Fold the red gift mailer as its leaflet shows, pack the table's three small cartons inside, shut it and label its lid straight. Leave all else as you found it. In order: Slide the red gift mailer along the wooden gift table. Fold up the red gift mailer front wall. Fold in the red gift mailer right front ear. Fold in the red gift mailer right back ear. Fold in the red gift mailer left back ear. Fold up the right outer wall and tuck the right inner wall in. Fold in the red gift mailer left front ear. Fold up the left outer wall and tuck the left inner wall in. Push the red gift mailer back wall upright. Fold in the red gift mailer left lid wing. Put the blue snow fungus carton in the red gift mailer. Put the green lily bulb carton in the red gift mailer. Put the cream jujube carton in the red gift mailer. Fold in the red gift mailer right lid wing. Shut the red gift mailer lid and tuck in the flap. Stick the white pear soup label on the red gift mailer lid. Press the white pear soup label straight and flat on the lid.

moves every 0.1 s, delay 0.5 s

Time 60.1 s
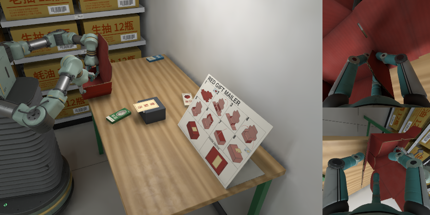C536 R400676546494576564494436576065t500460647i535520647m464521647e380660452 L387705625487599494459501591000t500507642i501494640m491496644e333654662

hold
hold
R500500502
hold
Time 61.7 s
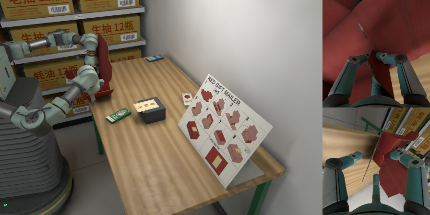C536 R413679537481572567482431570076t500454647i540523647m460523647e380661451 L387705625487599494459501591000t500507642i501494640m491496644e333654662

R491528521503500501500
R486515532505500502500
R484500536508500503500
R484487535511500505500
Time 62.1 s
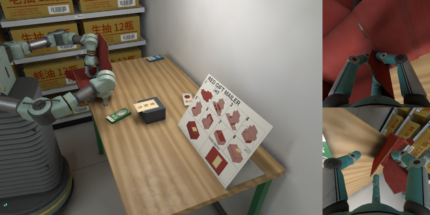C536 R424682533470570564471429564080t500452647i542524647m458524647e383656460 L387705625487599494459501591000t500507642i501494640m491496644e333654662

R484480534513500506500
R484478534514500507500
R483480536515500507500
R482482537514500507500
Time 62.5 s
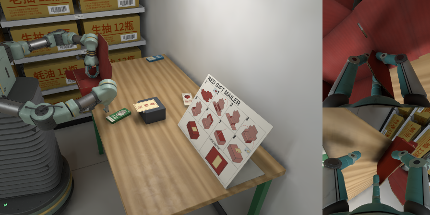C536 R423693536468568566471427562081t500452647i542524647m458524646e382663460 L387705625487599494459501591000t500507642i501494640m491496644e333654662

R482486538514500507500i500501500
R481490540514500507500
R481494540512500506500i500502500
R481496540
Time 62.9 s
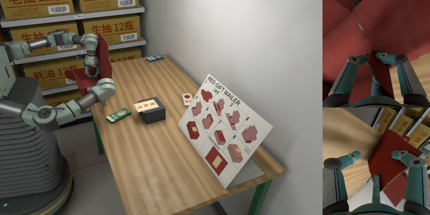C536 R418688547465557574475418552081t500452647i542524647m458524646e383668463 L387705625487599494459501591000t500507642i501494640m491496644e333654662

R485497532499500499500
R489500524490500495500e505489516
R492501517482501491500e507478513
R494503514479501490500i500502500
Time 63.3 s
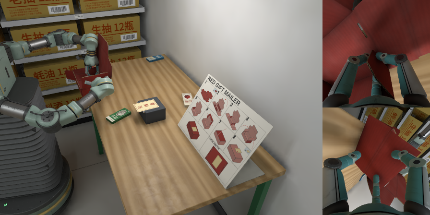C536 R412683559461543582482409538081t500452647i542523647m458524646e382674468 L387705625487599494459501591000t500507642i501494640m491496644e333654662

R494504512477501489500
R495506511476500489500t500501500i499500500m501500500
R495507511476500489500t500505500i494496500m507497500
R496509510476500489500t500506499i492495499m508496499
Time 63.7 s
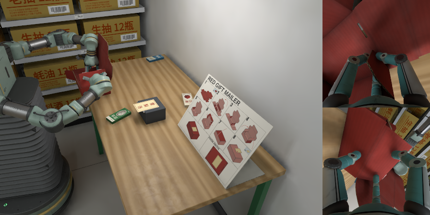C536 R407682569460539583483408536080t500452647i542524646m458524646e382677473 L387705625487599494459501591000t500507642i501494640m491496644e333654662

R496510509476500489500
R496511508477500489500t500504500
R497512507477500489500
R497514506477500489500
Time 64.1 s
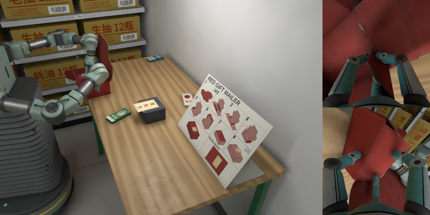C536 R405683572465558573475419553081t500452646i542525646m458524646e385668477 L387705625487599494459501591000t500507642i500494640m491496644e333654662

R498517505477500489500
R499519503477500490500
R501520500479501490500t500506500i494496500m506496500
R502519497481501491500
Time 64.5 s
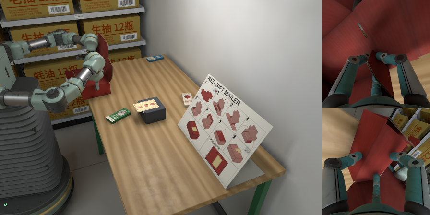C536 R404686575475581553465441573070t500456646i536521645m464521646e386656484 L387705625487599494459501591000t500507642i500494640m491496644e333654662

R503518495484501492500t500507499i493495499m507495499
R503515494486500494500t500508499i492495499m508495499
R503510494t500508499i491495498m509494498
Rt500508499i491494498m509494498
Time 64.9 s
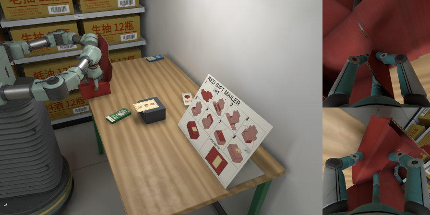C536 R404690576485594532459465584066t500457646i535520645m465521645e386647493 L387705625487599493459501591000t500507642i501494640m491496644e333654662

Rt500508498i490494497m510493497
Rt500509498i491494497m510493497
Rt500509498i491494497m509493497
R500500500t500510498i492494498m509494497
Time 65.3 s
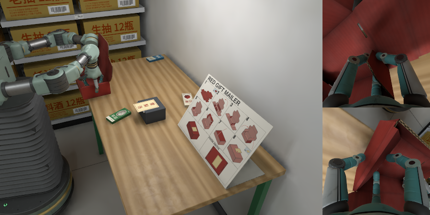C536 R404696574494599514458485589052t500464645i529517645m471517645e385643500 L387705625486599493459500591000t500507642i501494640m491496644e333654661

Rt500511498i492494498m509494497
Rt500512496i492494497m509494496
Rt500513496i492494496m508494496
R499500502500500500500t500515495i491494496m508494496
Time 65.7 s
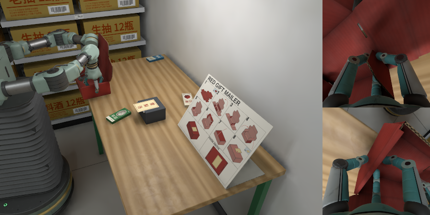C536 R405697573495599510457489590033t500472644i519512643m481512643e384642502 L387705625486599494459500591000t500507642i501494640m491496644e333654661

Ri494495497m506495497
Rt500509497i501499501m499499501
Rt500506499i505502503m496501503
Rt500504499m495502503
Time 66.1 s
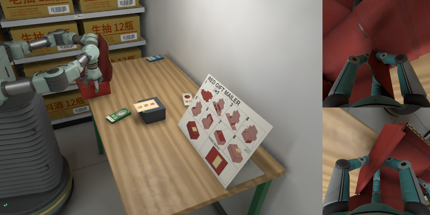C536 R405697573495599510457489590019t500475645i512508641m489508641e384642501 L387705625487599493459500591000t500507642i501494640m491496644e333654662

R498504500497500499500t500502499i501500500m499500500
R498510496494500497500t500501499i498499498m501499498
R497516494492500496500t500500499i499499498m500499498
R495519492493500497500t500500499i499499499m501499499
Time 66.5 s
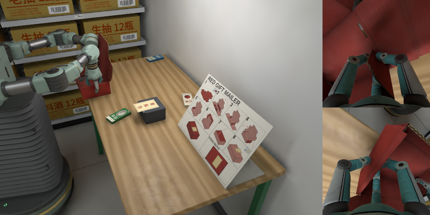C536 R406698572496599509458490590011t500478645i508505640m492505640e384642501 L387705625487599493459501591000t500507642i501494640m491496644e333654662

R496517493495500498500t500499500i501499500m500499500
R497512493t500499502i512504507m491503507
R499507494t500501502i513504507
Rt500504501m494501505
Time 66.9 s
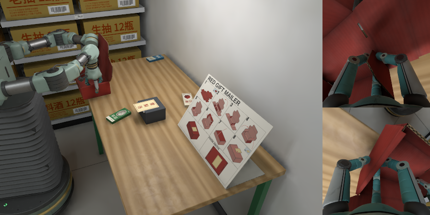C536 R405698572497600507458492590015t500477645i509507641m491507641e384642502 L387705625487599493459501591000t500507642i501494640m491496644e333654662

R501502496m499498502
R502501496t500505500m500497501
Rt500504500m501496501
R501500497t500504501m501496501
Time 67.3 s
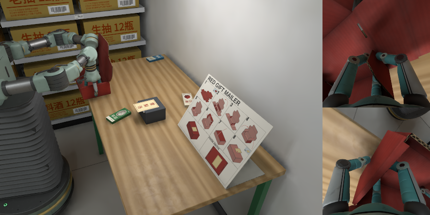C536 R404703571500600501457499590016t500476645i508508640m490508641e384643503 L387705625486599494459500591000t500507642i501494640m491496644e333654661

Rt500504501m502495501
Rt500505500
Rt500500499m503494500
R501501498m504493499
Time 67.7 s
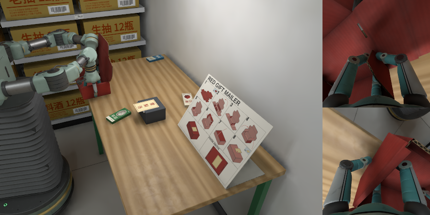C536 R404703570500600501457499590023t500480646i518512646m487511646e384643502 L387705625486599494459500591000t500507642i501494640m491496644e333654661

Rm505493499
Rm505493499
Rm506492499
Rm506492498
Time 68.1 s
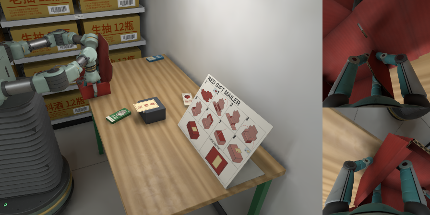C536 R404703570500600501457499590022t500483648i519513646m487512647e384643502 L387705625486599494459500591000t500507642i501494640m491496644e333654661

Rm507492498
Rt500508497i491494496m513488492
Rt500518490i478487487m525481480
Rt500526484i468481477m535476467
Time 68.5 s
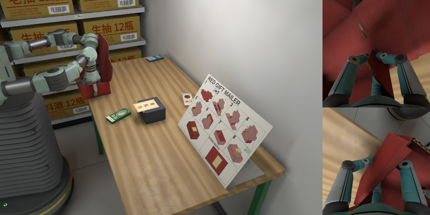C536 R404703570500600501457499590021t500482647i520512646m489511648e384643502 L387705625486599493459500591000t500507642i501494640m491496644e333654661

Rt500525484i474484481m533477468
Rt500524485i481487486m529479472
Ri483487487
R499500499i483486487m528479472
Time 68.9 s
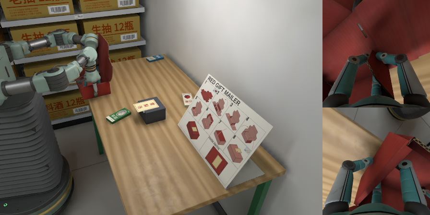C536 R404702570500600501457499590016t500484646i517510645m491509649e384643502 L387705625486599494459500591000t500507642i501494640m491496644e333654661

R499501499m528478472
R499504499
R499508499
R499512499
R499515499i484485487m527477472
R499516499
Rt500522486i479486483m529479471
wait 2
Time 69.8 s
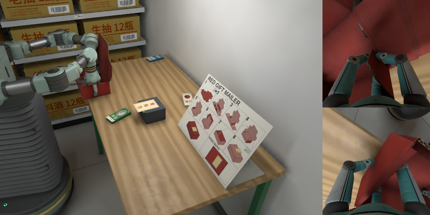C536 R404703569500600501458500591004t500488644i508507641m497506645e385643502 L387705625486599494459500591000t500507642i501494640m491496644e333654661

hold
R499512499501500502500t500520489i482487486m526480475 L497512500t500483490i484515485m526515479
R499510499503500503500t500515493i488490492m521483482 L497508500t500488494i489512491m521512486
R499508498504500504500t500512495i491492495m517485486 L497505500t500491496i492510494m518510489
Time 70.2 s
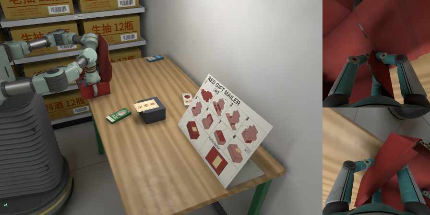C536 R405704569501600501458499591004t500488643i508507641m497506645e385644502 L387705625486599494459500591000t500507642i500494640m491496644e333654661

R499506498505499504500t500510496i494494496m515487488 L497502500t500494498i495507497m513507493
R499504498505499503500t500509496i495495497m513488490 L496499501t500497499i498502499m505502498
R499503498505499503500t500508497i497496498m512489491 L496495502t500500499i500500499m500500499
R499502498504500502500t500507498i497496499m511489492 L494488502t500501499i501499499m499499499
Rt500506498i498496499m510489493 L493480503t500498499i499501500m502501499
Rt500506498m509490493 L492469503t500499499i500501500m501501499
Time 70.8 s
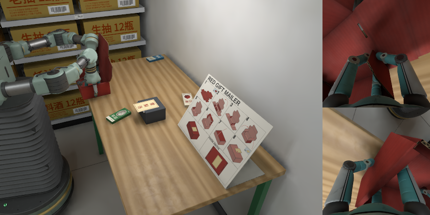C536 R405704569499600504458496591004t500488644i508507641m497507645e385644500 L387705625486599494459500591000t500508642i501494640m491496644e334654661

R498503499501500501500t500506498 L491463502t500502499i503499500m498499499
Ri498497499 L491461500499499500500t500517501i517493503m487493500
L492461496497499498500t500511503i511497504m492496501
Rt500506497i499498499m508491494 L495465485494499496500t500516503i517494505m488493502
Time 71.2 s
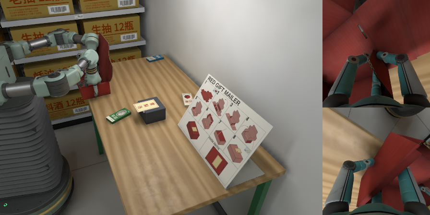C536 R405703569496600509458491590006t500487644i509508642m496507646e385646497 L386704625484599494459499591004t500510643i502493640m489494645e333652661

L499469474491499493500t500507502i511497503m494496501
L503474465488499491500t500515501i516493502m489493501
L507479461487499489500t500505500i507497501m497498500
L510484459487498489500t500510500i511494500m491495500
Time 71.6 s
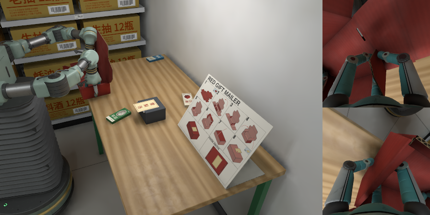C536 R405703569496599510458489590006t500486645i509507642m496507646e386646496 L384694626483598493458499591011t500515643i505492641m486492644e331646663

L512489458487498489500t500502500i505498500m496498500
L514493456486498489500t500510500i512494500m489494500
L515498455486498489500t500503500i505498500m496498500
L517503454486498488500t500511500i510494500m490494500
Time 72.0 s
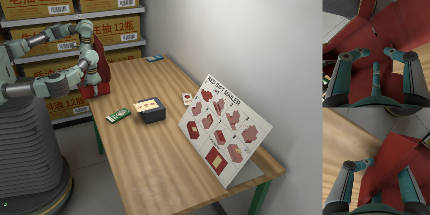C536 R405703569496599510458489590006t500487644i509508642m496507646e386646496 L383685622488598487458507590038t500529646i521487646m476486646e330644663

L518508453486498488500t500504500i503498500m497498500
L520513452486499488500t500511500i510494500m490494500
L520517452487499489500t500503500i504498500m497498500
L520521453488499490500t500511500i510494500m490494500
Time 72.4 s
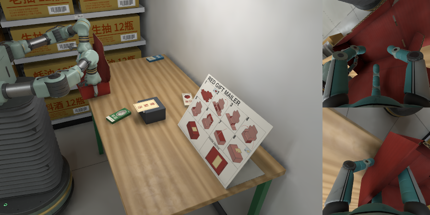C536 R404703569496599510458489590006t500487644i509508642m496507646e386646496 L387680607502596471458527587060t500539647i532481646m467481646e333650662

L518521458489498491500t500516500i514492500m486492500
L512516470492499493500t500516500i515491500m485491500
Rt500504499 L506508483495499496500i510494500
hold
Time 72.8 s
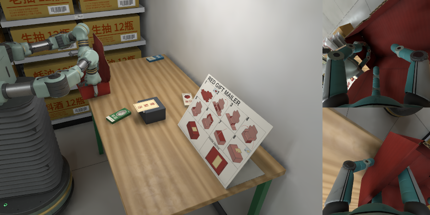C536 R405703569496599510458489590006t500487644i509508642m496507646e386646496 L394682592515589457461545580078t500548647i540477646m460477647e337660658

hold
hold
hold
hold
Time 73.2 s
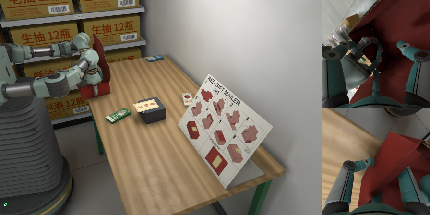C536 R405703569495599510458489590006t500487644i509508642m496507646e386646496 L400688579524581447465558574110t500564647i554469647m446469647e340672652

hold
L500500499
hold
hold
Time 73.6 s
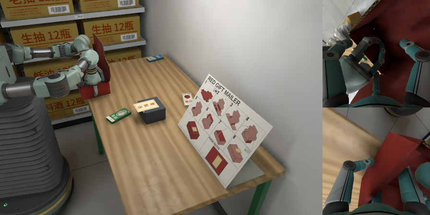C536 R404703569496599510458489590006t500487644i509508642m496507646e386646496 L401689577525580446466560572119t500567647i558466647m441466647e340673651

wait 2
L499503496500498500500
L499507494500497500500
L499510494
L499510496
L499511497
L499514498
L500516498i501504501m501504501
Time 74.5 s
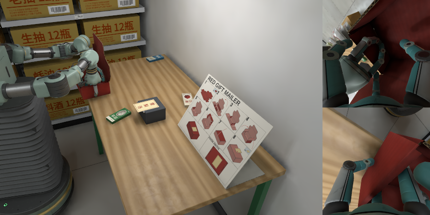C536 R404703569496599510458489590006t500487644i509508642m496507646e386646496 L401689577525580446466560572119t500567647i558466647m441466647e340674651

L500517498502500501500i500505501
L499519498i500509502m502507502
L499521498i500512502m503509502
Li499512502m501511502
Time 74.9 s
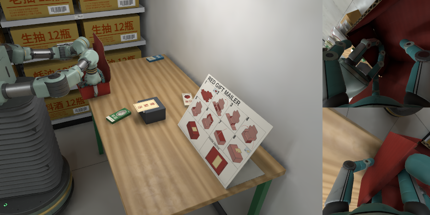C536 R404703569496599510458489590006t500487645i509508642m496507646e386646496 L401691576527579446464561571122t500567647i558463646m441463646e339676651

Lt500497501i494514503m506513503
Lt500493501i489517504m511516503
Lt500491501i485519504m515518503
hold
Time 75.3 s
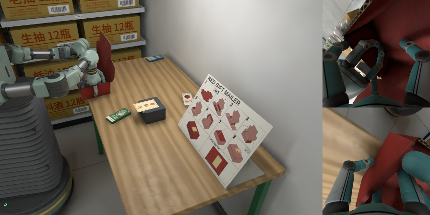C536 R405703569496599510458489590006t500486645i509507642m496507646e386646496 L401693576529578445465562570126t500567647i559457645m441458645e338678651

hold
Li487519504m513518504
Ri500499500m507493495 L498517499t500502500i488519504m511517504
Rt500503499i501500501m506493496 Lt500504500i490518504m509516503
